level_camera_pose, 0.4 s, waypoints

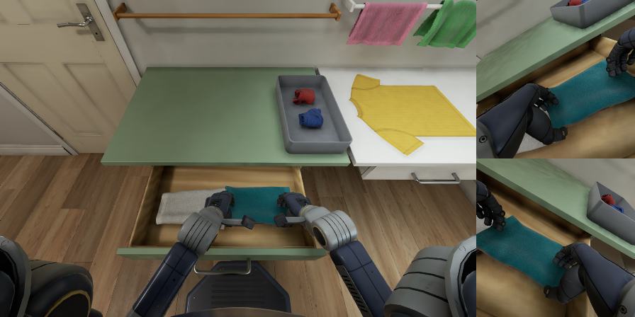R 144 631 218, -20 98 -4, 0 4 100, 50, tips 15 14 124, 21 79 125, 4 79 125, -12 80 121, -28 82 110. L -25 627 219, 21 98 0, 0 -1 -100, 52, tips 15 -14 124, 21 -79 125, 4 -84 125, -13 -80 121, -27 -82 109. Base. Head 0 55. Camera 1381, 0 82 57, 100 0 0
R536658304480598496500504600050t500500500i500500500m500500500r500500500l500500500 L494657305521598500500499400052t500500500i500500500m500500500r500500500l500500500 B500500500 E500500

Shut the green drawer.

R536649306480598502500498600056t500496500i500503500m500503500r500502500l500503500 L494648307521598504500504400055t500502500i500497500m500503500r500498500l500497500
